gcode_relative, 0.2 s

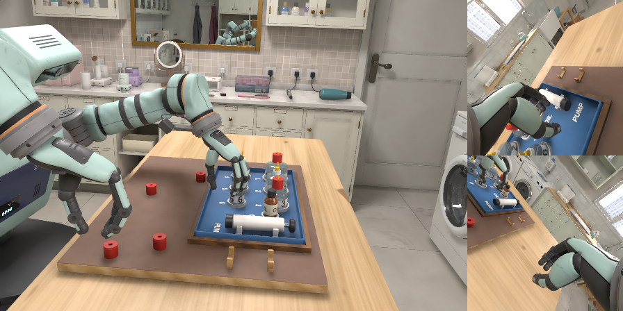R 524 -332 187, 0 0 -100, 97 25 0, 17, tips 12 25 104, 18 54 105, 3 54 105. L 614 -3 105, -1 -2 -100, -96 29 1, 35, tips 13 -16 105, 18 -63 105, 4 -63 106. Base. Camera 751 -708 425, -16 93 -33, 98 18 4

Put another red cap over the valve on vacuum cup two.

T1 G91 G1 X-0.3 Y-0.1 Z0.1
T2 G91 G1 X-29.1 Y-32.3 Z-10.9 A0.5 B-0.1 C0.1 S34.8
